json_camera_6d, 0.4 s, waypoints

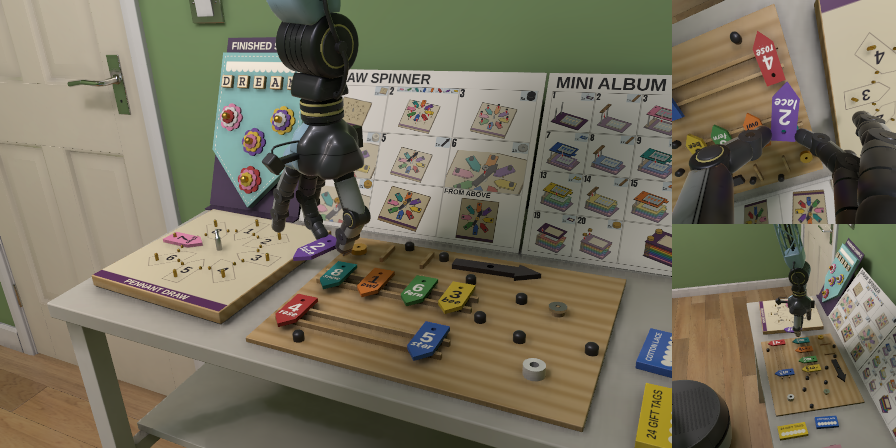R -7 15 962, 7 90 43, -62 -30 72, 30, tips 0 -28 175, 30 98 175, 0 25 178, -30 95 176. Camera 495, -8 -91 -40
{"arm": {"position": [-0.007, 0.015, 0.962], "rotation": [-0.778, 0.313, -0.544, -0.625, -0.296, 0.723], "gripper": 0.030, "thumb": [0.000, -0.028, 0.175], "index": [0.030, 0.098, 0.175], "middle": [0.000, 0.025, 0.178], "ring": [-0.030, 0.095, 0.176]}}

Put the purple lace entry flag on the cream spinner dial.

{"arm": {"position": [-0.079, -0.022, 1.078], "rotation": [-0.947, 0.199, -0.253, -0.313, -0.385, 0.868], "gripper": 0.015, "thumb": [0.000, -0.024, 0.174], "index": [0.030, 0.098, 0.175], "middle": [0.000, 0.017, 0.176], "ring": [-0.030, 0.095, 0.176]}}
